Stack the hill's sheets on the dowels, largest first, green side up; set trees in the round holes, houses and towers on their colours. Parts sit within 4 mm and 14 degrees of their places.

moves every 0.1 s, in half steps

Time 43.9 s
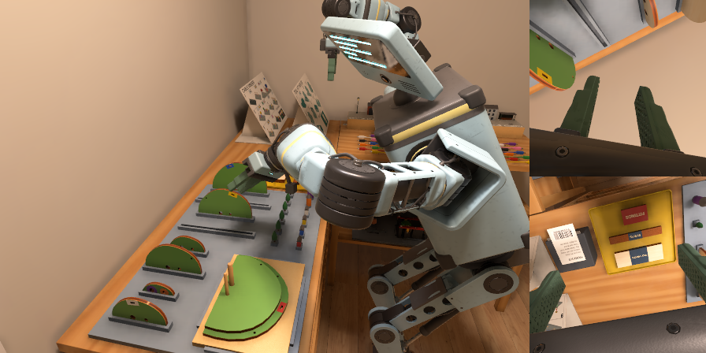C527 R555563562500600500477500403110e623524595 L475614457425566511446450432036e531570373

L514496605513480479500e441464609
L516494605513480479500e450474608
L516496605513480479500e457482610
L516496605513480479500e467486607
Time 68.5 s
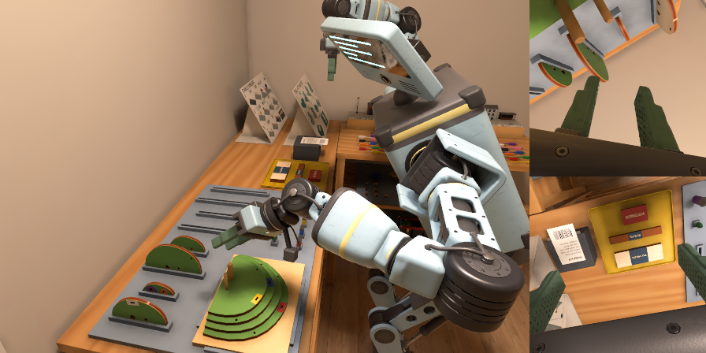C527 R555563562500600500477500403110e623524595 L470619402420560510449443436035e572593343

L458508529516478476500
L458508529516478476500
L458510529516478476500
L458512527517478474500e430462543
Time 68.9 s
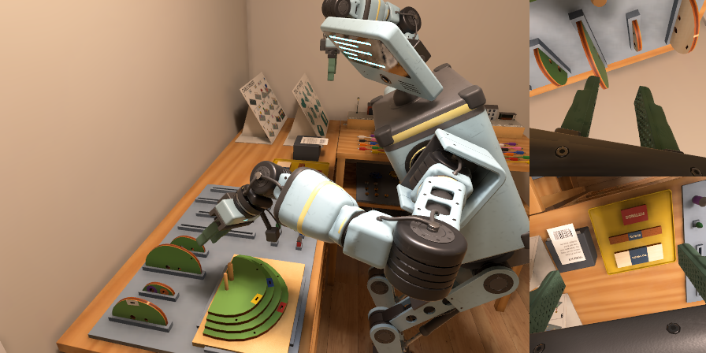C527 R555563562500600500477500403110e623524595 L461621409432573505452461421035e555585350

L458512527517478474500
L458510527516478476500
L461514526514478475500
L461516524514478475500
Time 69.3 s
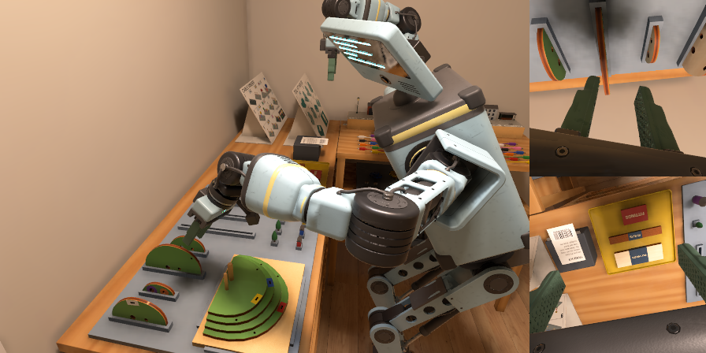C527 R555563562500600500477500403110e623524595 L452624414446584504461479411035e541578360

L464520522516478476500
L469520520516480476500
L474522515515480478500
L478522510512482481500
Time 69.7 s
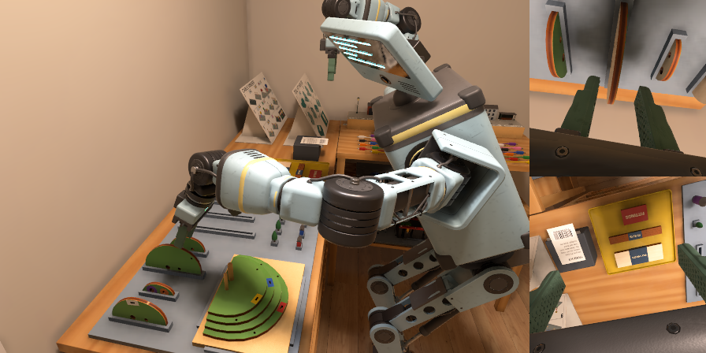C527 R555563562500600500477500403110e623524595 L445629418461592507473496404035e531577370

L486518506509488486500
L493510502505494491500
L498504499
hold
hold
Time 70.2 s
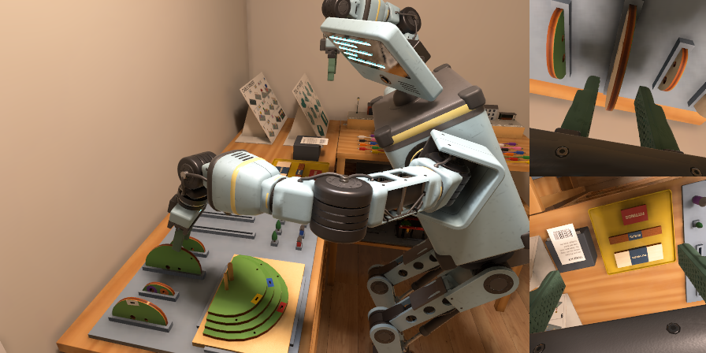C527 R555563562500600500477500403110e623524595 L444631418466594508477500403035e528578374

L497508501
L494518500
L491526501e493500508
L491528501e493502508
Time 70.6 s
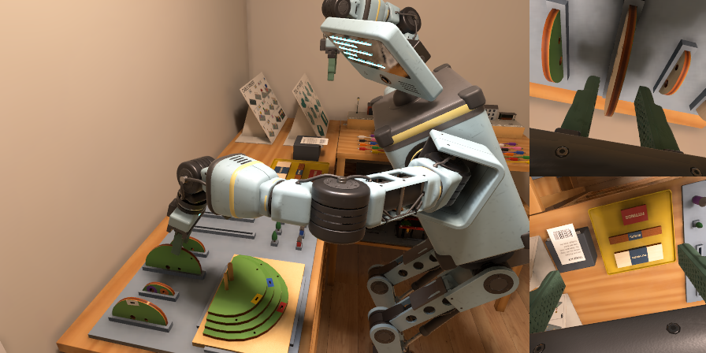C527 R555563562500600500477500403110e623524595 L443634419466594508477500403035e527579375

L492522504
L496516501
L496504501
hold
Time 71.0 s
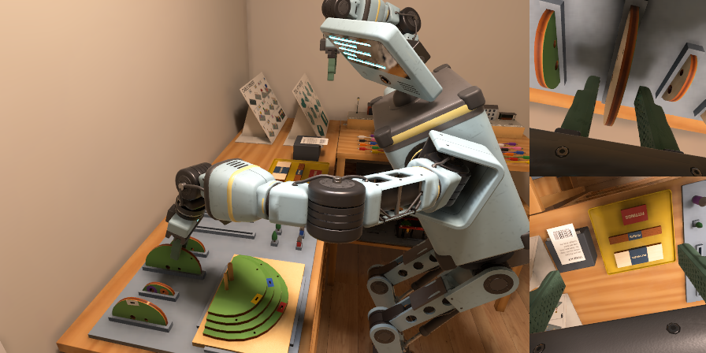C527 R555563562500600500477500403110e623524595 L442637419466594508477500403035e527580376

hold
L500500500500498500465
hold
hold
